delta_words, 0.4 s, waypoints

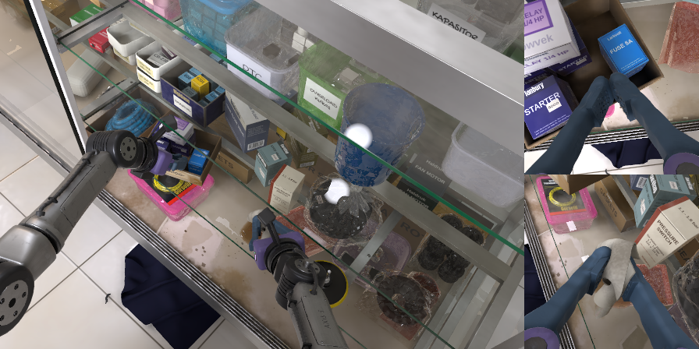R 69 822 451, -24 53 81, 96 0 28, 3. L -112 852 611, 46 76 45, 81 -16 -57, 0. Camera 906, 7 82 57, 100 -8 0

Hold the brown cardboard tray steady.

R right 0 close 3 L down 4 tipaway 0
